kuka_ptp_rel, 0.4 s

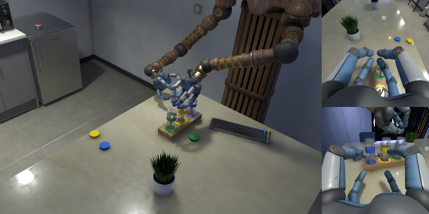R joints 84 37 -92 97 125 -62 49, 645 -176 128, 28 96 0, 68 -20 -70, 97, tips 0 -58 179, 59 0 179, 0 58 179, -59 -1 179. L joints 21 98 -115 106 24 -74 -113, 857 11 229, 89 3 -45, 35 -69 64, 20, tips 0 20 178, 19 0 177, 0 -19 178, -20 0 177. Torso joints 515. Base. Camera 1910 758 1123, -63 -51 -58, -66 75 6

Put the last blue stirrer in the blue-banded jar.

R: PTP_REL {A1 0.00, A2 -0.01, A3 0.06, A4 -0.16, A5 0.09, A6 -0.13, A7 -0.11}
R: GRIP(97.7)
L: PTP_REL {A1 13.38, A2 3.74, A3 3.22, A4 7.62, A5 12.23, A6 7.53, A7 -4.58}
L: GRIP(17.3)
L: SET_thumb({thumb_x 0.0, thumb_y -1.6, thumb_z 0.2})
L: SET_index({index_x -0.3, index_y 0.0, index_z 0.2})
L: SET_middle({middle_x 0.0, middle_y 1.0, middle_z 0.3})
L: SET_ring({ring_x 0.0, ring_y 0.0, ring_z 0.2})
